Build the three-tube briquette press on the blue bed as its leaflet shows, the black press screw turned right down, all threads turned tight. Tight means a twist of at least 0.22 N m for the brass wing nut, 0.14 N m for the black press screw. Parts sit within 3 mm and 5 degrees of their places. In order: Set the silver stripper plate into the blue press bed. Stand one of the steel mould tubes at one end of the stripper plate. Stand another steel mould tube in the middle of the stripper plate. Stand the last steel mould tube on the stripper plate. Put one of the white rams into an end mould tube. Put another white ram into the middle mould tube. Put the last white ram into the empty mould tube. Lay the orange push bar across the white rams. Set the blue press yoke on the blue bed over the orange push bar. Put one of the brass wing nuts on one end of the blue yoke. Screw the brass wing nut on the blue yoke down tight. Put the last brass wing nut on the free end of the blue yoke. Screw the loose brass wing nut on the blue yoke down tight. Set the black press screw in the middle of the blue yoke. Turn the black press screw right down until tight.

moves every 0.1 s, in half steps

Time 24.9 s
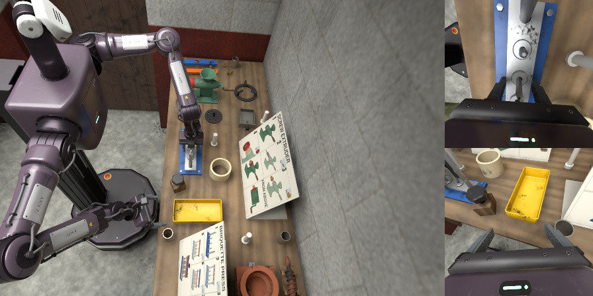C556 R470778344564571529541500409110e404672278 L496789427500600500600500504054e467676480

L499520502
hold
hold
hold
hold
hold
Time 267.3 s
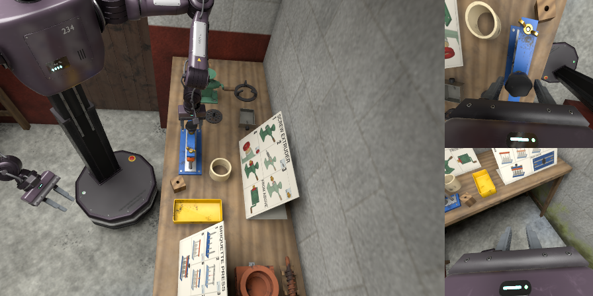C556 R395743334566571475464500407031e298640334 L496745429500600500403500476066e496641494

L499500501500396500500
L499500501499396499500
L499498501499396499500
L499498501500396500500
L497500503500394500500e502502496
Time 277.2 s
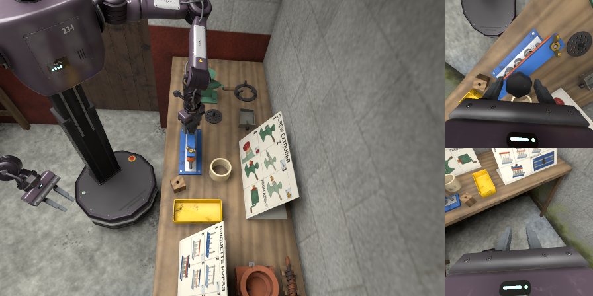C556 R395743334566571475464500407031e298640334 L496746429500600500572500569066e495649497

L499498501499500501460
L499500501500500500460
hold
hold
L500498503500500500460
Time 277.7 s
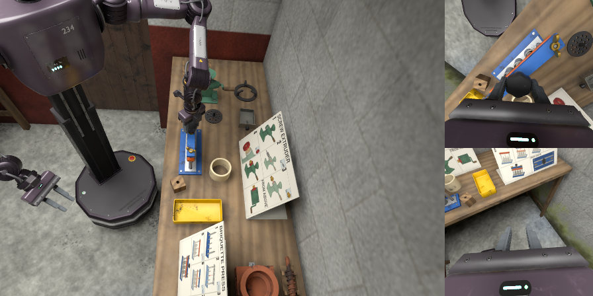C556 R395743334566571475464500407031e298640334 L496746429500600500573500569051e495649498

L499498501500500500490
L499498501500500500490
L499498501500500500490
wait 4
L499498501500546500500e505488493
L499498501500590500500
L499498501500602500500
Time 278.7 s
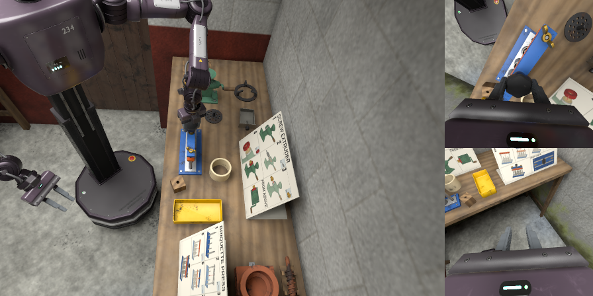C556 R395743334566571475464500407031e298640334 L496746429500600500591500540051e495647497

L499498501500604500500
L499498501500604500500
L499498501499604499500
L499498501499604499500e503488494
L499498501500604500500
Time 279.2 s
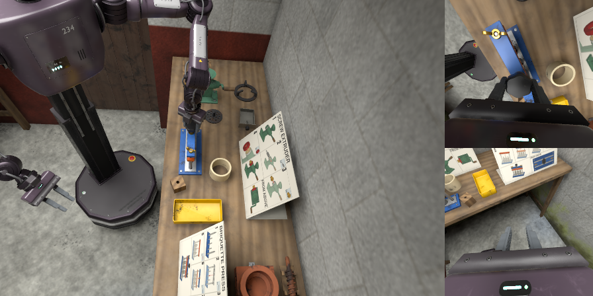C556 R395743334566571475464500407031e298640334 L496746429500600500583500444051e495645496

L499498501500604500500
L499498501499604499500
L499498501499604499500
L499498501500604500500e503492494
L499498501500604500500
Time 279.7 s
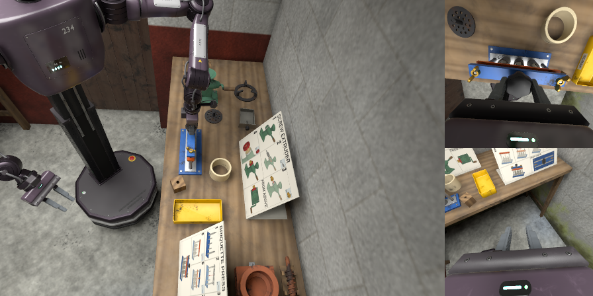C556 R395743334566571475464500407031e298640334 L496746429500600500497500400051e496644495

L499498501499604499500
L499498501500604500500e503490494
L499498501500604500500
L499498501500604500500
L499498501500604500500e503490494
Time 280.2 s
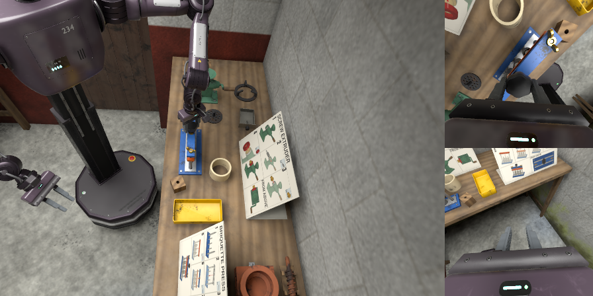C556 R395743334566571475464500407031e298640334 L496747429500600500414500449051e496642494

L499498501500604500500
L499498501500606500500
L499498501500604500500e505484490
L499498501500604500500
L499498501500604500500
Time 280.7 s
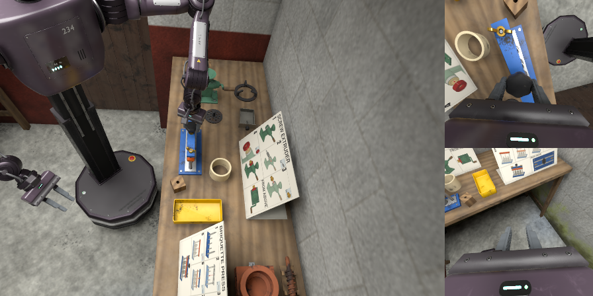C556 R395743334566571475464500407031e298640335 L496747429500600500411500546051e497638493

L499498501500604500500
L499498501500604500500
L499498501500598500500
L499498501500560500500e502488490
L499498501500520500500
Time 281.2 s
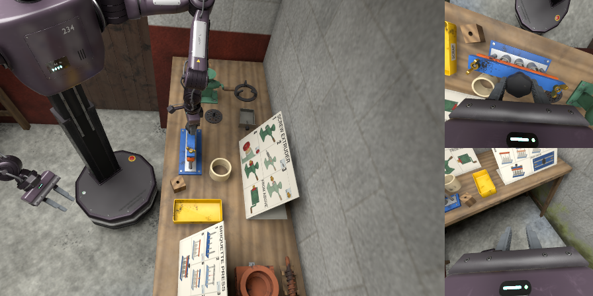C556 R395743334566571475464500407031e298640335 L496747429500600500477500597051e497636491

hold
hold
L499498501500498500515
hold
L499498501500500500500
hold
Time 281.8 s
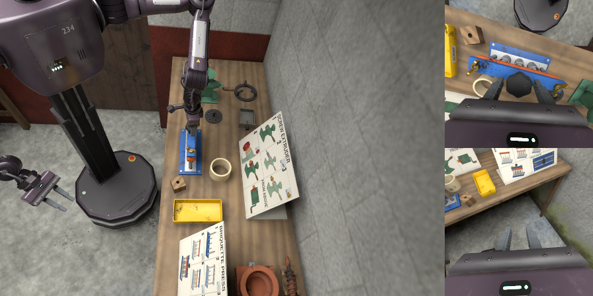C556 R395743334566571475464500407031e298640335 L496747429500600500478500597066e497636491

L498500504500492500500
L498500504500456500500
L499498501500416500500
L500500503500398500500
L500500503500396500500
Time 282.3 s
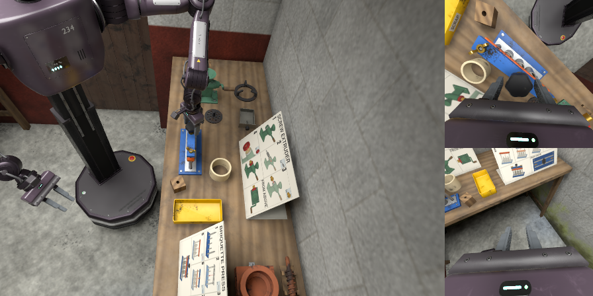C556 R395743334566571475464500407031e298640335 L496747429500600500431500572066e497638492

L499498501500396500500e500508500
L499498501500396500500
L499498501500396500500
L497500503500396500500
L500500503499396499500e499508501
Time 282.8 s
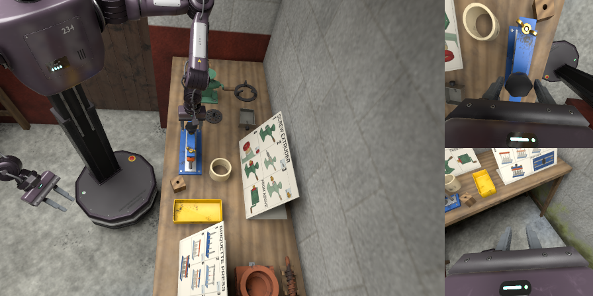C556 R395743334566571475464500407031e298640334 L495747429500600500402500480066e496641494

L500500503499396499500
L499498501500396500500
L499498501500396500500
L499500501500396500500e502502496
L499500501500396500500
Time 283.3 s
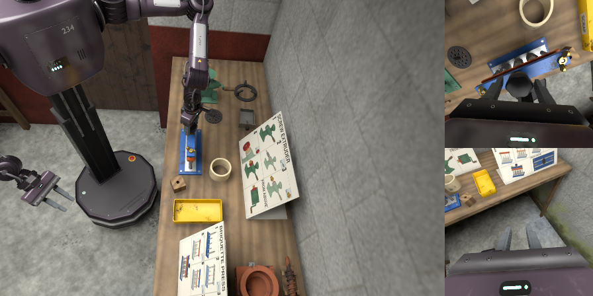C556 R395743334566571475464500407031e298640335 L496747430500600500465500406066e496643495

L499498501500398500500
L497498503500398500500
L499498501500396500500
L499500501500396500500
L500500503500396500500e500502500
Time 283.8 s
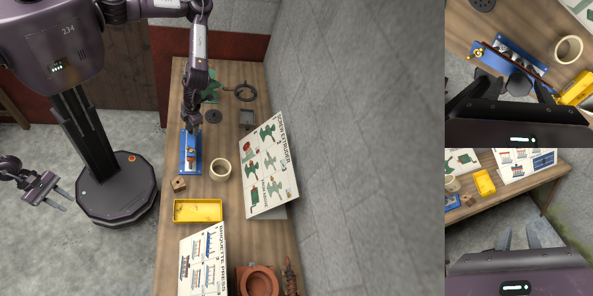C556 R395743334566571475464500407031e298640335 L495747429500600500560500420066e496646496

L500498503500396500500
L499498501500396500500
L499500501500396500500
L499500501500396500500
L499498501500396500500
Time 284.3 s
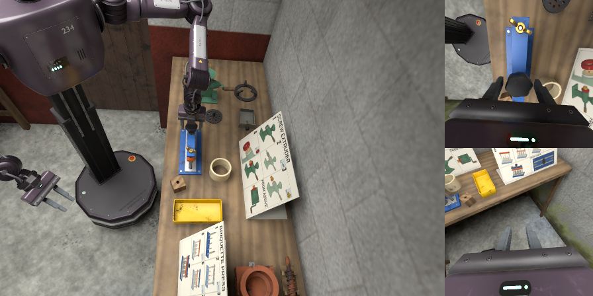C556 R395743334566571475464500407031e298640334 L496747429500600500600500508066e495648497

L499498501500396500500e500504500
L499500501499404499500
L499500501499442499500
L497498503499480501500
L499498501
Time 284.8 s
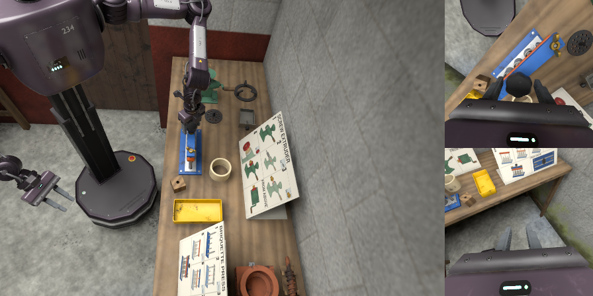C556 R395743334566571475464500407031e298640334 L496747430500600500573500568066e495649498

L499500501500500500460
L499500501500502500460
L499498501500502500460
L499498501500500500460
L499498501500500500460
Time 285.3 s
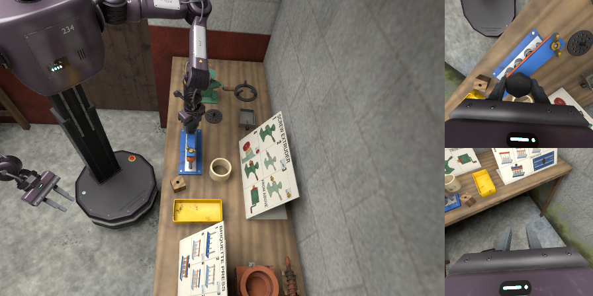C556 R395743334566571475464500407031e298640334 L495747429500600500573500568051e495649498

L499498501500500500490
L499498501500500500490
L499498501500500500490
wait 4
L499498501500544500500
L499498501500590500500e505490493
L499498501500602500500
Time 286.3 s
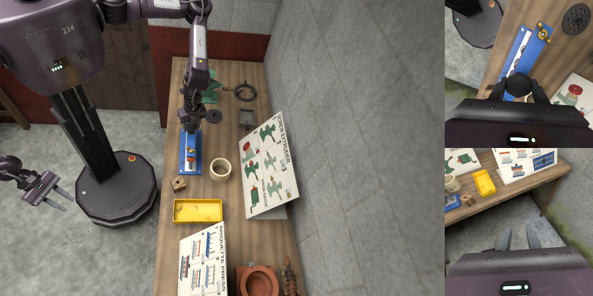C556 R395743334566571475464500407031e298640335 L495747429500600500592500539051e495648497

L499498501500602500500
L499498501500604500500
L499498501499604499500
L499498501499604499500e503488494
L499498501499604499500
